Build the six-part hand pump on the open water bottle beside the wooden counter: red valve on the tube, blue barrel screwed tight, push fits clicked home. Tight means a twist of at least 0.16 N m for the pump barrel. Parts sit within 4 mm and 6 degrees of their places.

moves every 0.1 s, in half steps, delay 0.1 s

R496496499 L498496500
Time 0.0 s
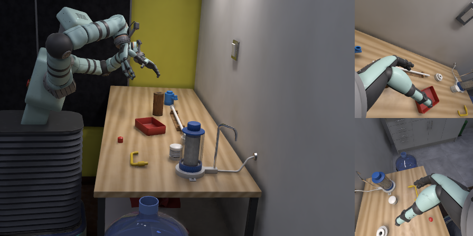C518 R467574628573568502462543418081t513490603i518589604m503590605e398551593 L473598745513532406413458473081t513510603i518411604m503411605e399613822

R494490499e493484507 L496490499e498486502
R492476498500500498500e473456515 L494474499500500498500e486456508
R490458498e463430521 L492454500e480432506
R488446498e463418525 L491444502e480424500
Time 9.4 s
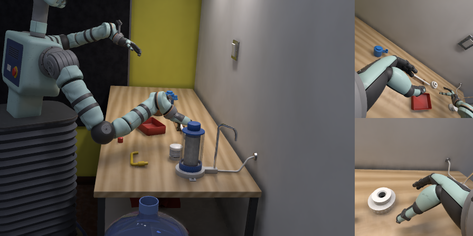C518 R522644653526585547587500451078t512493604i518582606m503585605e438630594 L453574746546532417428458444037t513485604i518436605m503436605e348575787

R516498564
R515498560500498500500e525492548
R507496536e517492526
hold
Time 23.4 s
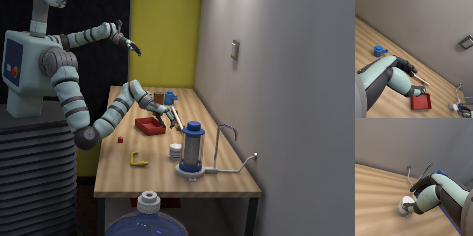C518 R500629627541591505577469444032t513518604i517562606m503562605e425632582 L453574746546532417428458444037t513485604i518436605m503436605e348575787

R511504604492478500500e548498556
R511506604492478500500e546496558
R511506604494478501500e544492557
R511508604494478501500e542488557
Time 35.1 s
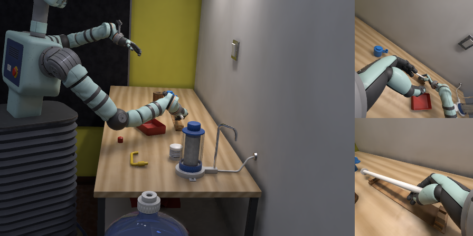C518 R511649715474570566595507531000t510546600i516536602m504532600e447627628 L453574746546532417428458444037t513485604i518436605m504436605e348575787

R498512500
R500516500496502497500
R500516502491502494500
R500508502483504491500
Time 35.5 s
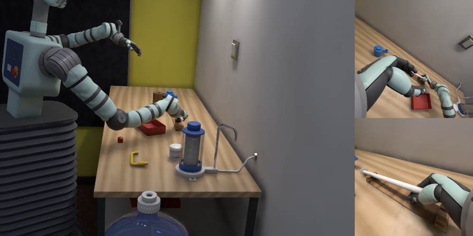C518 R512653715475572565595506530000t510546600i516536602m504532600e446627629 L453574746546532417428458444037t513485604i518436605m504436605e348575787

R500498502476508489500t504503499i501498500m500504503
R498494502472510486500t503498501i501501501m499506504
R498496502472508486500t503498501
R499496504472508486500
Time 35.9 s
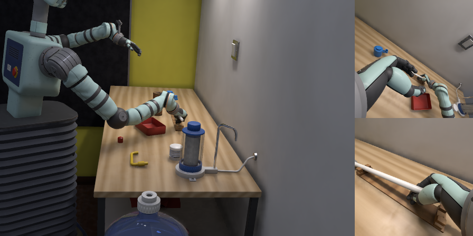C518 R512654715485584552597503523000t511546600i517536602m504533600e446627631 L453574746546532417428458444037t513485604i518436605m504436605e348575787

R499494504472510486500
R500496502474510487500
R499496504474508487500
R497496504472508486500
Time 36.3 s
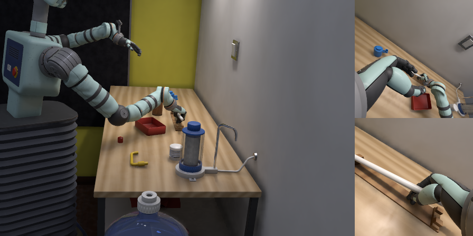C518 R513654715497594534599497517000t511546600i517536602m504533600e446626637 L453574746546532417428458444037t513485604i518436605m504436605e348575787

R500496502472508486500
R499498504472508486500
R499496504474508487500
R498496502478508490500
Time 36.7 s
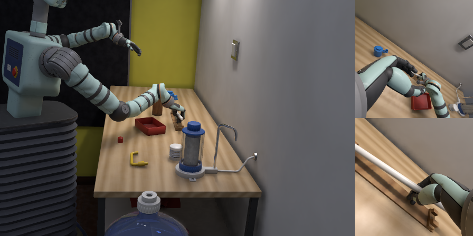C518 R514654716509599513599490512000t511546600i517536602m504533600e446623644 L453574746546532417428458444037t513485604i518436605m504436605e348575787

R500496500483506491500
R498496500491502494500
hold
hold
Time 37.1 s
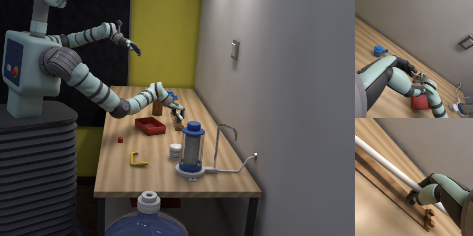C518 R514654716514599502598486510000t511546600i517536602m504533600e445621648 L453574746546532417428458444037t513485604i518436605m504436605e348575787

hold
hold
hold
R498498498
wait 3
Rt503496502i500503501m499508504
Rt502486504i501512503m499516505
Rt502475504i501522503m499522505
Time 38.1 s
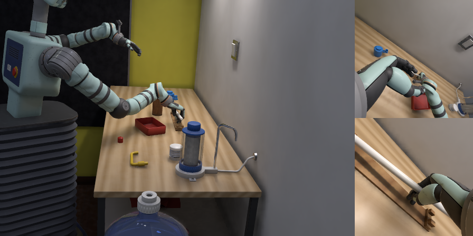C518 R514655716514599502598486510000t511546600i517536602m504533600e445621648 L453574746546532417428458444037t513485604i518436605m504436605e348575787

Rt502470505i501523503m498526506
Ri501524504
Rm499524509
Rm499522509
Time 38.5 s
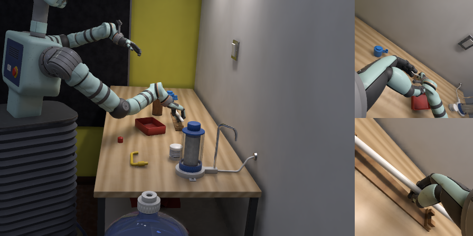C518 R514655716514599502598486510000t511547596i517539599m504537595e445621648 L453574746546532417428458444037t513485604i518436605m504436605e348575787

Rt501469508i501523507m498522510
Rt500469507m498522510
Ri502523508
Rm497522510
Rm498520509
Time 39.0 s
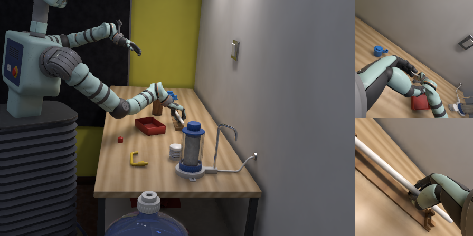C518 R514655716514599502598486510008t512531601i519555605m503549602e445621648 L453574746546532417428458444037t513485604i518436605m504436605e348575787

Rm500508502
hold
Ri499500499m501502500
Rt501500501
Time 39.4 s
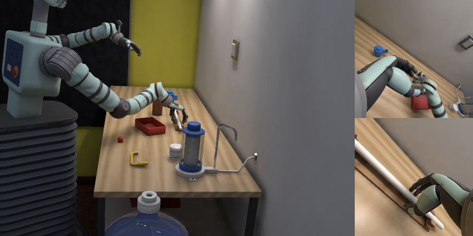C518 R514654716514599502598486510033t511516603i519562607m502562606e445621648 L453574746546532417428458444037t513485604i518436605m504436605e348575787

hold
Ri499500499
Rt501501501i499500500m501500500
R500498498t502501501
hold
R498498502500500498500
